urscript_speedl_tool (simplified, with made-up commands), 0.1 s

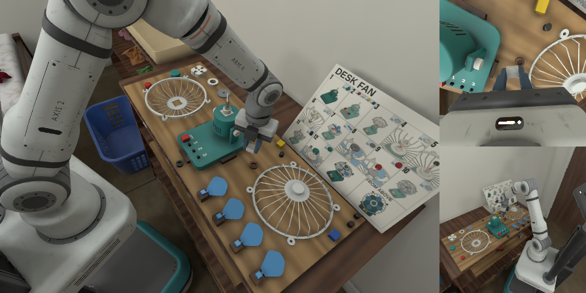R 116 574 462, 1 100 0, 89 0 -45, 25. Base. Camera 674, 2 78 63, 100 -3 0

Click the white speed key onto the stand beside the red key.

speedl(in_tool([-0.072, -0.206, -0.011, 0.00, -0.01, -1.11]), a=5)
rq_move(254)
set_base([0.000, 0.000, 0.00])
